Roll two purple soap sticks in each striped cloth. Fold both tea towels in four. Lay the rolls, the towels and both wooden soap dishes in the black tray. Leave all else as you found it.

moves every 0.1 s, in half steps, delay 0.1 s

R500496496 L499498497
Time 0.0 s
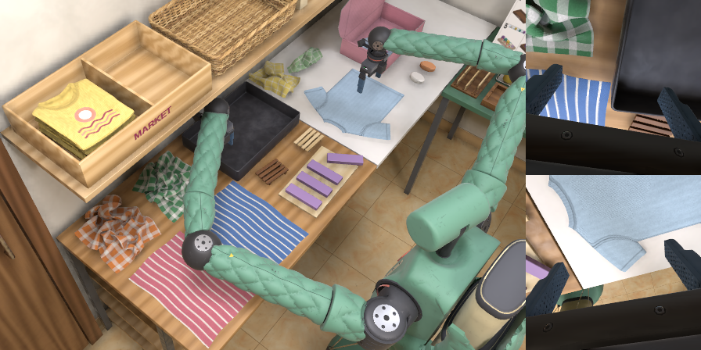C552 R614867647500600500568500574110e730800596 L471887573500600500568500574110e469846446

E510501
L502496497 E536505
R501496498 L502496497 E570509
E600514
E616516
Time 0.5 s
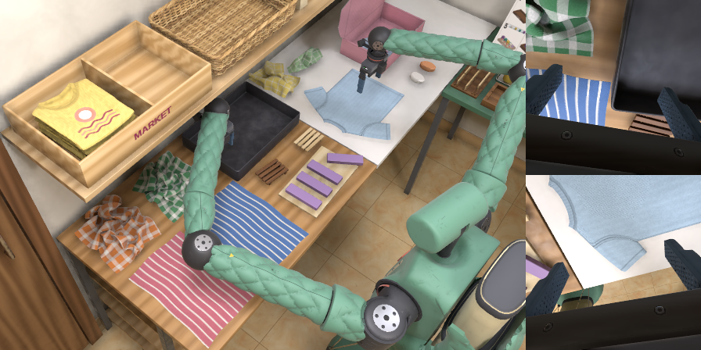C552 R614867647500600500568500574110e730800596 L471887572500600500568500574110e469846446

E610515
E584511
hold
hold
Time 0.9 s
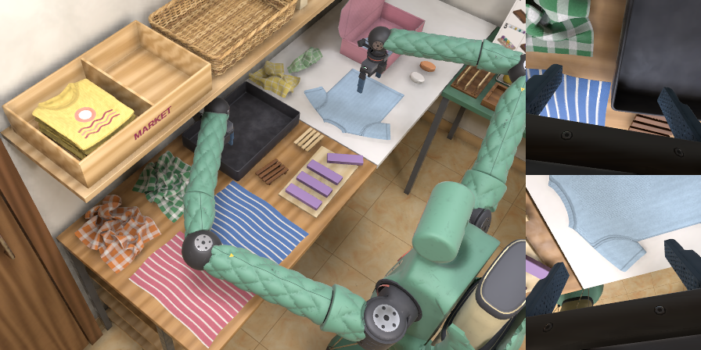C552 R614867647500600500568500574110e730800596 L471887572500600500568500574110e469846446

hold
hold
hold
hold
hold
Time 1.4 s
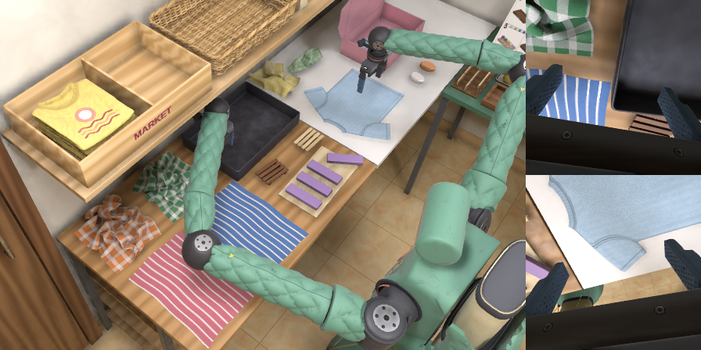C552 R614867647500600500568500574110e730800596 L471887573500600500568500574110e469846446

B500502500
B499511500
B497524500
B495537500
B494549500
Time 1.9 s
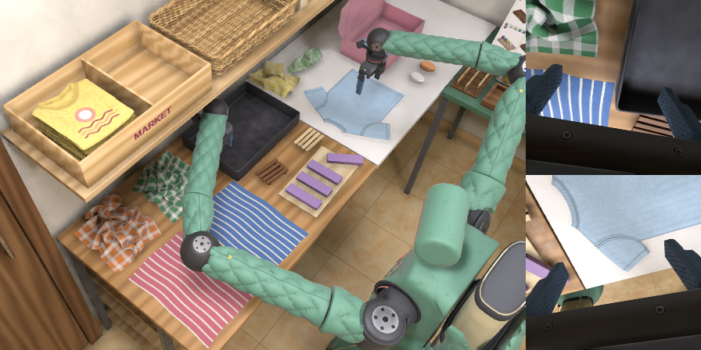C552 R611868644500600499568501574110e727800592 L469887570500600499568501574110e466846442

B493558499
B492564499
B492565500
B492564501
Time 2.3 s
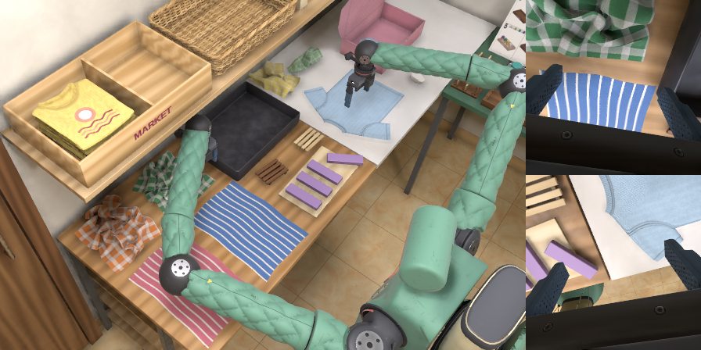C552 R598866624500600500568500574110e714800574 L455887550500600500568500574110e453846424

B492560501
B493553500
B495544500
B496532500
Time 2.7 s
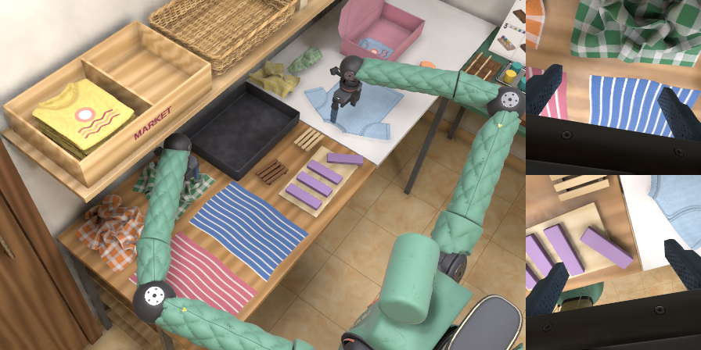C552 R584866605500600500568500574110e700800554 L441887530500600500568500574110e439846404

B498518501
hold
hold
hold
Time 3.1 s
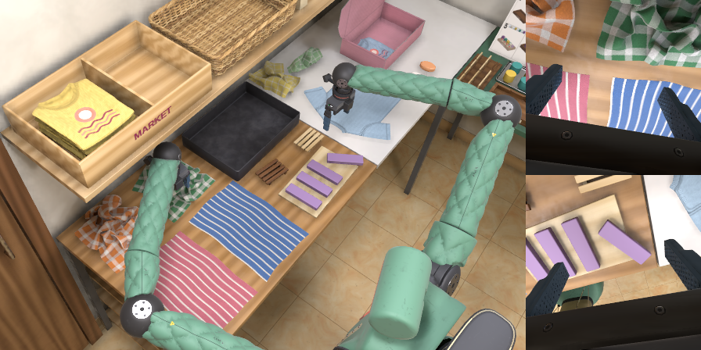C552 R578867597500600500567500574110e695801547 L436887523500600500568500574110e434846397

hold
hold
hold
hold
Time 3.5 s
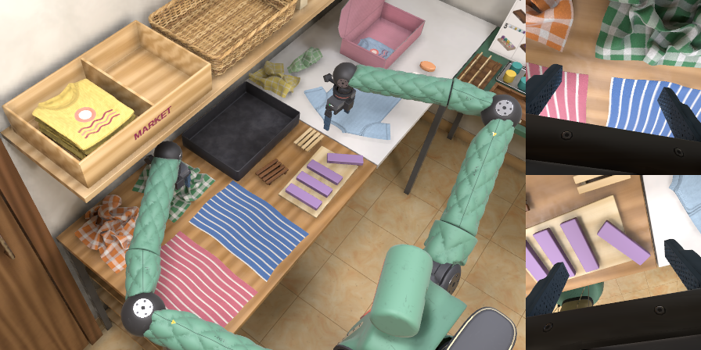C552 R578867598500600500568500574110e695800547 L436887523500600500567500574110e434846397

hold
L501498497
hold
hold
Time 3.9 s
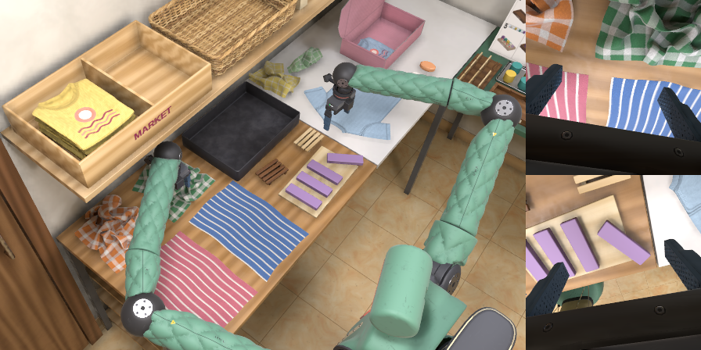C552 R578867598500600500568500574110e695800547 L436887523500600500568500574110e434846397

Re482490509 Le503502514
Re483486511 Le503498514
R500498496e483484513 Le502496512
Re483486513 Le500498513
